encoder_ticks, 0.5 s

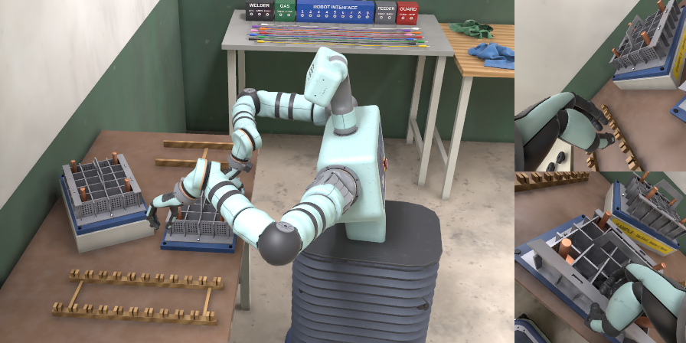R joints 97 31 -69 117 106 -112 138, 385 55 68, -31 7 -95, 95 10 -30, 9, tips 15 24 91, 15 52 92, 5 38 54. L joints 57 99 -30 127 91 -81 84, 503 335 167, 14 2 -99, -98 -12 -14, 14, tips 12 -26 105, 17 -52 105, 3 -52 105. Torso joints 180. Base. Camera 18 1536 1105, 17 -84 -52, -98 -20 0
3148,2399,1258,3380,3259,776,3621,9,15,24,91,15,52,92,5,38,54,2691,3172,1704,3489,3078,1125,3008,14,12,-26,105,17,-52,105,3,-52,105,180,0,0,2048

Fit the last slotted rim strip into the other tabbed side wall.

3160,2397,1230,3447,3175,744,3703,0,15,27,89,15,48,90,5,38,54,2694,3174,1706,3490,3082,1124,3008,14,12,-26,105,17,-52,105,3,-52,105,179,0,0,2048
